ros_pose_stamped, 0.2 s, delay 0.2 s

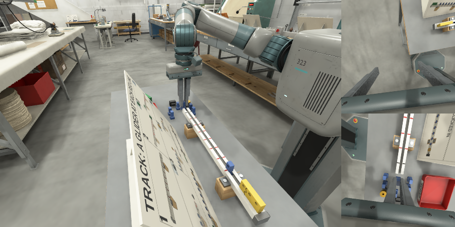R 506 -190 76, 0 0 -100, 100 5 0, 11. L 348 492 240, 0 0 -100, 0 -100 0, 128. Base. Camera 686 381 416, -18 -82 -55, -97 23 -3
right_pose: {position: {x: 0.5056, y: -0.1901, z: 0.0760}, orientation: {x: -0.689, y: -0.725, z: -0.002, w: 0.001}}
right_gripper: {position: 0.0113}
left_pose: {position: {x: 0.3477, y: 0.4925, z: 0.2395}, orientation: {x: 1.000, y: 0.000, z: -0.001, w: 0.001}}
left_gripper: {position: 0.1280}
base: {forward: 0.0000, left: 0.0000, turn_left: 0.000}

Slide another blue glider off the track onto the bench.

right_pose: {position: {x: 0.5082, y: -0.2284, z: 0.0340}, orientation: {x: -0.689, y: -0.725, z: 0.000, w: 0.001}}
right_gripper: {position: 0.0003}
left_pose: {position: {x: 0.3479, y: 0.4918, z: 0.2397}, orientation: {x: 1.000, y: 0.000, z: -0.001, w: 0.000}}
base: {forward: 0.0000, left: 0.0002, turn_left: 0.000}
